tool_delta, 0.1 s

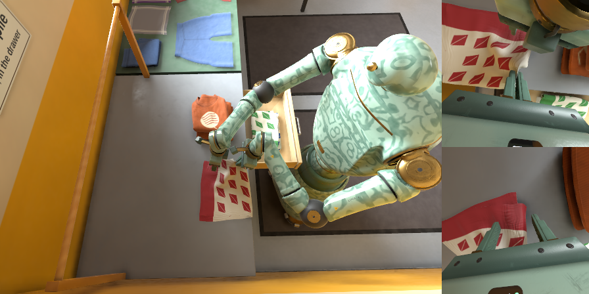R -32 1048 404, -10 99 -3, 18 5 98, 66. L 68 1003 381, -37 93 -1, 8 5 100, 4. Base. Camera 1896, -1 91 41, 100 1 0

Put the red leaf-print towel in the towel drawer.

R495502512498496503500 L499500500500502501496 B500500500
